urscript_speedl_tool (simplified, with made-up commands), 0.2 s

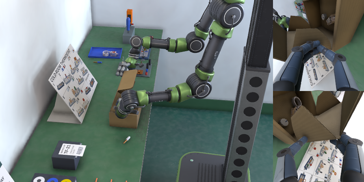R -76 1091 1815, -43 41 -81, -27 -91 -32, 61, tips 0 -39 146, 12 40 147, -12 38 146. L -86 1125 1596, -17 41 89, -31 84 -45, 0, tips 0 4 144, 12 -4 146, -12 -3 145. Base. Camera 2068, 0 54 84, 100 0 0

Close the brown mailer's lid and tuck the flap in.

right: speedl(in_tool([0.046, -0.036, -0.002, -0.27, -0.24, -0.53]), a=5)
right: rq_move(135)
right: set_thumb([0.000, 0.000, 0.000])
right: set_index([0.000, 0.000, 0.000])
right: set_middle([0.000, 0.000, 0.000])
left: speedl(in_tool([0.040, 0.030, 0.009, 0.09, -0.14, 0.24]), a=5)
left: rq_move(254)
left: set_thumb([0.000, 0.000, 0.000])
left: set_index([0.000, 0.000, 0.000])
left: set_middle([0.000, 0.000, 0.000])
set_base([0.000, 0.000, 0.00])
